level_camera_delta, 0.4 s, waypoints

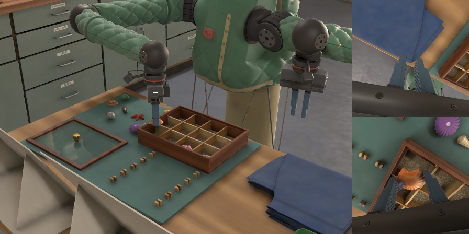R -64 728 1331, 1 99 -14, -8 14 99, 45. L 327 591 1123, 0 100 0, -92 0 40, 16. Base. Camera 822, 0 48 88, 100 0 0

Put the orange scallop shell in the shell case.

R499524500501500499498 L500500500 B500500500
